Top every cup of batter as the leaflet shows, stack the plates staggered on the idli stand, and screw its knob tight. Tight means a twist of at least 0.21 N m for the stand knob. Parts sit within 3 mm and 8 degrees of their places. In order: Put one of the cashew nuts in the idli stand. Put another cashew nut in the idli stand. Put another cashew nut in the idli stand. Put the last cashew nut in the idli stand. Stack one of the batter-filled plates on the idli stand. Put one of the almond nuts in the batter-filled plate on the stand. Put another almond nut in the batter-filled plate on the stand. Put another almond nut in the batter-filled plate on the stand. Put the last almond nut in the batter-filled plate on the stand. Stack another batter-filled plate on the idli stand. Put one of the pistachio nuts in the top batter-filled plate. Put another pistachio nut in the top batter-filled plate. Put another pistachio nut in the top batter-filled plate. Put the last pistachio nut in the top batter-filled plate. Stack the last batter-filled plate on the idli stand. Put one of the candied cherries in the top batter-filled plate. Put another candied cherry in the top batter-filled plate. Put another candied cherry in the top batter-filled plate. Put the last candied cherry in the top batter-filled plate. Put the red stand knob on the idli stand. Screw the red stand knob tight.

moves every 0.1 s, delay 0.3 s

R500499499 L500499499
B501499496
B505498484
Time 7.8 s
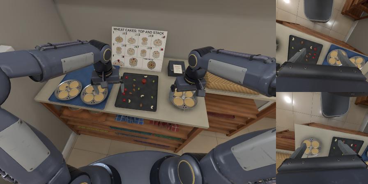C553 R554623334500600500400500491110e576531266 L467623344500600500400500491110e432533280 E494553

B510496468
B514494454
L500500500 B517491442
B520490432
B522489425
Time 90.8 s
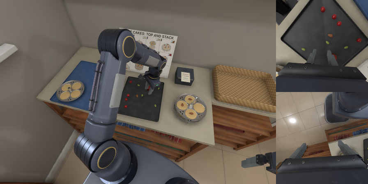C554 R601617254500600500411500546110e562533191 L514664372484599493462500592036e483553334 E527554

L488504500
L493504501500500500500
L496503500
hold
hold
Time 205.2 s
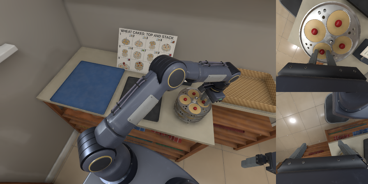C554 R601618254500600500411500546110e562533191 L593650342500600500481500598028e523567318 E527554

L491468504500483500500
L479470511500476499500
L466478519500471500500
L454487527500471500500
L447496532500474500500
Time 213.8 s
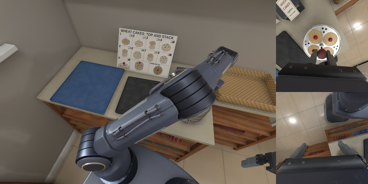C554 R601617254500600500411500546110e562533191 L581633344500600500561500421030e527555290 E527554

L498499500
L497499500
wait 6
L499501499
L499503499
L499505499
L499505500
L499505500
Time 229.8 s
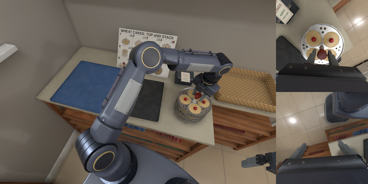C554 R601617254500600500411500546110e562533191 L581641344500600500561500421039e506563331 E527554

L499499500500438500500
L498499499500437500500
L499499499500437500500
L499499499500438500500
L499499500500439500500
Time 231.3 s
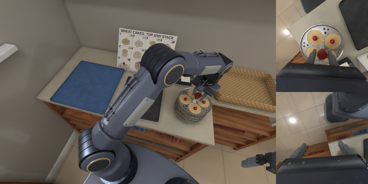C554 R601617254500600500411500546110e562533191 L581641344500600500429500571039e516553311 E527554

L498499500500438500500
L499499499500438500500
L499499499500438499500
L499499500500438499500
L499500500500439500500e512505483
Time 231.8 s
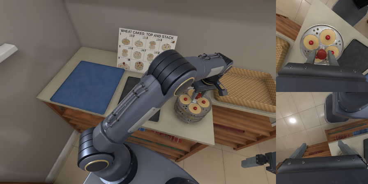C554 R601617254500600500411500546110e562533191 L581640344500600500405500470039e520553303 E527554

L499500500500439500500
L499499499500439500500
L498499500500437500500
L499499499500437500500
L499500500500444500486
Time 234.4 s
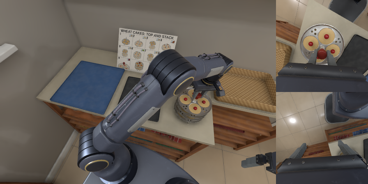C554 R601617254500600500411500546110e562533191 L581641344500600500400500504030e520553305 E527554

L498501499500563500500
L498501499500563501500
L498501499500562501500
L498501499500562500500
L498501499500563500500
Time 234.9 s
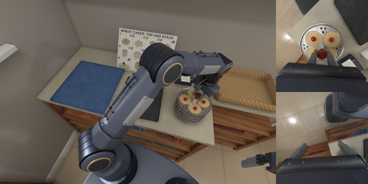C554 R601617254500600500411500546110e562533191 L581641344501600500458500591030e515553312 E527554

L498501499501564500500
L498501499501563500500
L498501500500562500500
L498501500500563500500
L498501500500563500500
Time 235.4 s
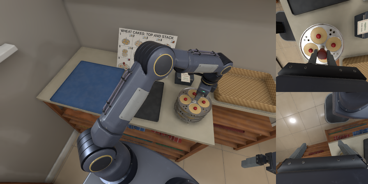C554 R601617254500600500411500546110e562533191 L581641344500600500562500579030e511556320 E527554

L498501500500562500500
L498501500500562500500
L499501500500563500500
L499501500500562500500
L499501500500558500500
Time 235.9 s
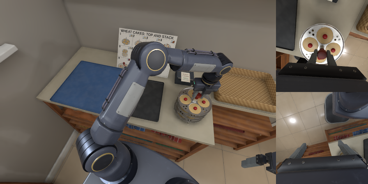C554 R601617254500600500411500546110e562533191 L581641344500600500599500483030e508559326 E527554

L499501500500537500500
L499501500500514500500
hold
hold
L499501500500500500510
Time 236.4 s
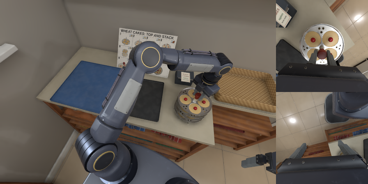C554 R601617254500600500411500546110e562533191 L581641344500600500542500409030e506563331 E527554

L499501500500500499509
hold
hold
L499501499500500500500
hold
L498499499500494500500
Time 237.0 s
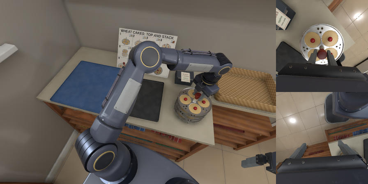C554 R601617254500600500411500546110e562533191 L581641344500600500540500408039e506563331 E527554

L498498500500473500500
L499498500500452500500
L499498500500441500500
L499499500500438500500
L499499499500438500500
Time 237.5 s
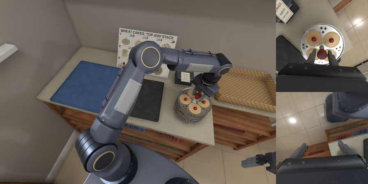C554 R601617254500600500411500546110e562533191 L581641344500600500561500420039e506563331 E527554

L499499499500437500500
L499499500500439500500
L499499500500439500500
L499499500500439500500
L498499499500438500500
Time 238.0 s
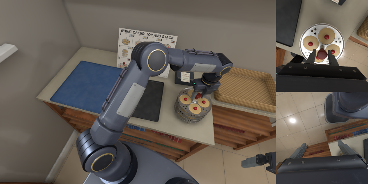C554 R601617254500600500411500546110e562533191 L581641344500600500598500518039e509558325 E527554

L499499499500438500500
L499499499500438500500
L499500500500437500500
L498500500500437500500e509495483
L499500499500439500500
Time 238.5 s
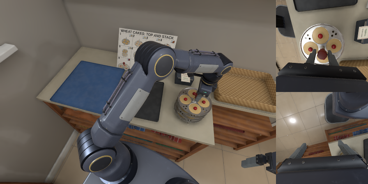C554 R601617254500600500411500546110e562533191 L581641344500600500531500595039e512555318 E527554

L499499499500438500500
L499499499500438500500
L498499500500438499500
L499499500500439499500
L498499500500439500500
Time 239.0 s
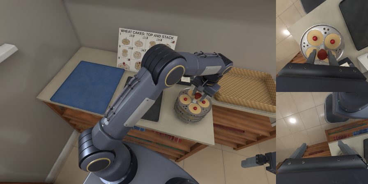C554 R601618254500600500411500546110e562533191 L581641344500600500429500570039e516553311 E527554

L499499500500438500500
L499500499500439500500
L499499499500438500500
L499499499500438500500
L498499500500438500500
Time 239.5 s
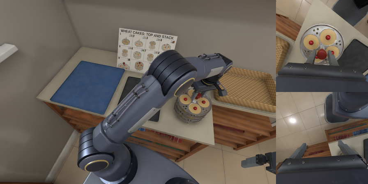C554 R601618254500600500411500546110e562533191 L581641344500600500405500470039e520553303 E527554

L499499500500437499500
L499499500500438499500
L498500499500439500500
L498500499500439500500
L499500500500444500486e511509486
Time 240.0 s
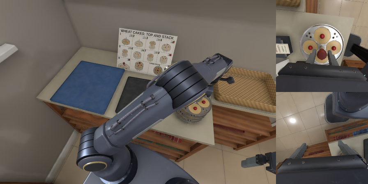C554 R601618254500600500411500546110e562533191 L581641344500600500484500401039e525555296 E527554

L499499500500464500500
hold
hold
hold
hold
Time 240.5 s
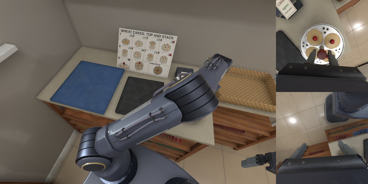C554 R601617254500600500411500546110e562533191 L581641344500600500564500423036e530558290 E527554

L499499499500505500492
L499500499500524500500
L499500499500545500500
L499500499500556500500
L499500499500557500500
L499500499500558500500
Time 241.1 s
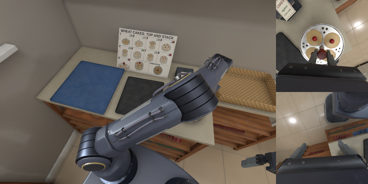C554 R601617254500600500411500546110e562533191 L581641344500600500554500416030e529558290 E527554

L499501499500558500500
L499501499500558500500
L499501499500558500500
L499501499500557500500
L499501499500557500500
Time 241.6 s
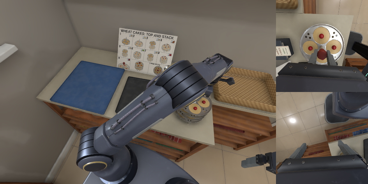C554 R601617254500600500411500546110e562533191 L581641344500600500458500409030e525555297 E527554

L499501499500558500500
L499501499499557500500
L498501499499558500500
L498501499500558500500
L498501499500558500500
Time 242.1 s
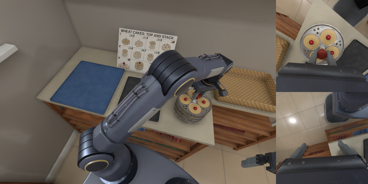C554 R601617254500600500411500546110e562533191 L581641344500600501401500488030e520553304 E527554

L498501499500557500500e494502511
L498501499500558501500
L498501499500558501500
L498501499500557500500
L498501499500558500500
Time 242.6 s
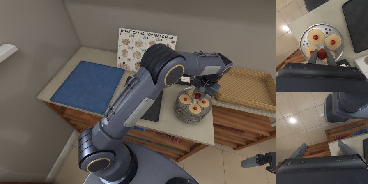C554 R601617254500600500411500546110e562533191 L581641344501600500438500578030e516553311 E527554

L498501499500558500500
L498501499501557500500
L498501499501558500500
L498501500501552500500
L498501500501533500500
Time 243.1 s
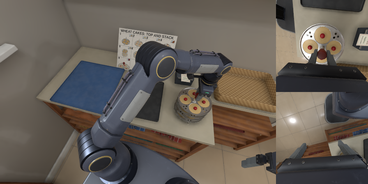C554 R601617254500600500411500546110e562533191 L581641344501600500534500594030e512555318 E527554

L498501500500512500500
hold
hold
L498501500500501500490
L498502500500510500500
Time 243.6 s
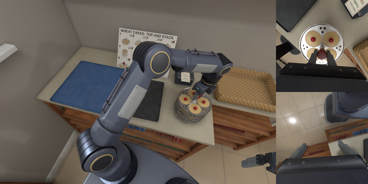C554 R601617254500600500411500546110e562533191 L581641344500600500587500549030e510557322 E527554

L498503500500519500500
L498503500500524500500
L498504500500525500500
L498504500500525500500
L498504500500525500500
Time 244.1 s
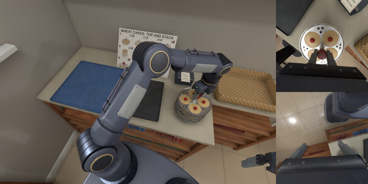C554 R601617254500600500411500546110e562533191 L581641344500600500593500537030e510558323 E527554

L498504500500524500500
L498504500500525500500
L498504500500525500500
L498503500500526500500
L498504500500526500500
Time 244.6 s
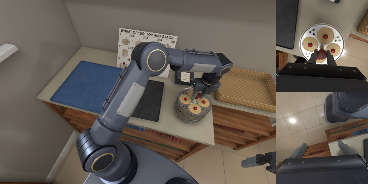C554 R601617254500600500411500546110e562533191 L581641344500600500600500494030e509559326 E527554

L498504500500523500500
L499504500500515500500
hold
hold
L499499500500500500516
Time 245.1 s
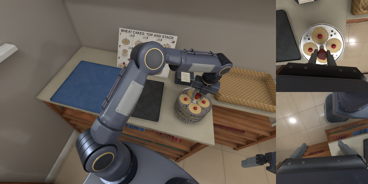C554 R601617254500600500411500546110e562533191 L581641344500600500588500453030e508561328 E527554

hold
hold
hold
hold
L499500499
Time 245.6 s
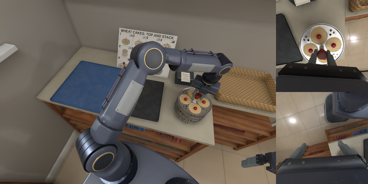C554 R601617254500600500411500546110e562533191 L581641344500600500586500449030e507561328 E527554

L499500499500500500524
L498497499
L497491499500501499500
L491481498
L483470496
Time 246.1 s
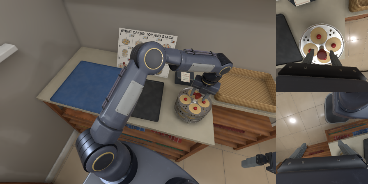C554 R601617254500600500411500546110e562533191 L581641344500600500586500449060e508561328 E527554

L475466494500495500500
L469470492500487501500
L464476491500474500500
L461482490500460500500
L461486490500452500500
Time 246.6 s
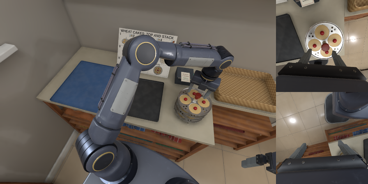C554 R601617254500600500411500546110e562533191 L576631343501600500586499450070e500554326 E527554

L465490491499452500500
L470494493499459500500
L475496494500469501500
L481498494500479501500
L486498495500488500500
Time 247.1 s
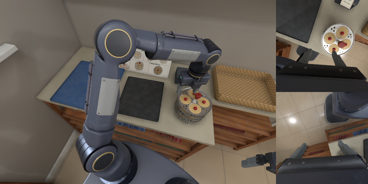C554 R601617254500600500411500546110e562533191 L557622338501600500599499515070e484540318 E527554

L490499497500494500500
hold
hold
hold
hold
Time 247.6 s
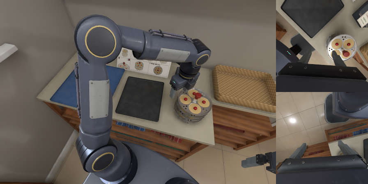C554 R601617254500600500411500546110e563533191 L548621336501600501588499548070e478536314 E527554

hold
hold
hold
hold
hold
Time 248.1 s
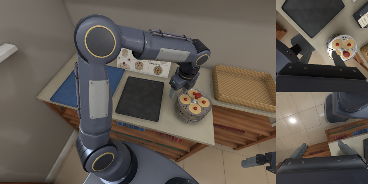C554 R601617254500600500411500546110e562533191 L548621336500600500588500548070e478536314 E527554

hold
hold
hold
hold
hold
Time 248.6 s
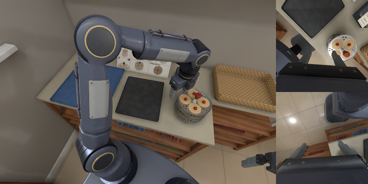C554 R601617254500600500411500546110e562533191 L548621336500600500588500548070e478536314 E527554

done
